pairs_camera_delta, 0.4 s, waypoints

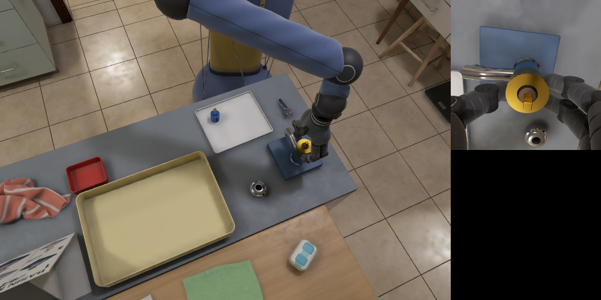R 260 -13 1063, -3 42 91, 44 82 -37, 43, tips 0 -33 176, 15 33 178, -15 32 177. Camera 1872, 4 -42 -90

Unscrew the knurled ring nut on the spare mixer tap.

position x=+1 y=+0 z=-1 rotation rx=+1.0 ry=-15.0 rz=-32.0 grip=-14 thumb thumb_x=+0 thumb_y=+4 thumb_z=-1 index index_x=+0 index_y=-3 index_z=-1 middle middle_x=+0 middle_y=-1 middle_z=+0
